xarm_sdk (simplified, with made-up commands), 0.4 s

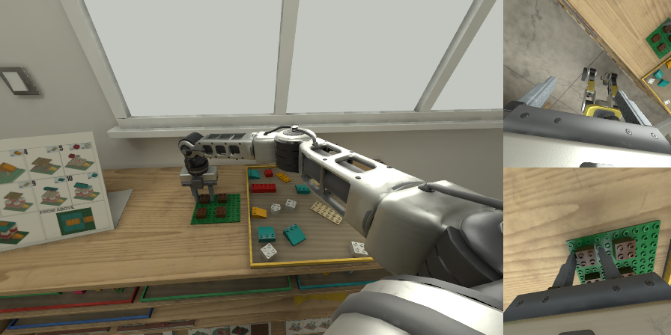R 568 -141 26, 0 1 -100, -49 -87 0, 43. L 338 221 397, 0 0 -100, 0 -100 0, 110. Base. Head -33 35. Camera 114 -48 459, 69 -45 -57, -54 -84 0
right.set_servo_cartesian([568.4, -141.3, 26.3, -179.8, 0.3, -29.3])
right.set_gripper_position(329)
left.set_servo_cartesian([337.9, 220.8, 397.1, -180.0, -0.1, 0.0])
left.set_gripper_position(850)
base.move(0.0, 0.0, 0.0)
head.move(-33.0, 35.0)

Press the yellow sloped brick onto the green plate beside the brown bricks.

right.set_servo_cartesian([549.3, -156.3, 64.4, -180.0, 0.3, -37.9])
right.set_gripper_position(375)
